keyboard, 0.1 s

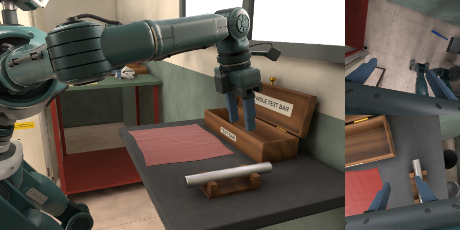R 153 198 616, 19 98 6, 34 0 -94, 56. L -271 205 1387, 0 100 0, 39 0 -92, 110. Base. Camera 328, 0 29 96, 100 1 0

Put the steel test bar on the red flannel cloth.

R> a9 f6 s21 k1 j3
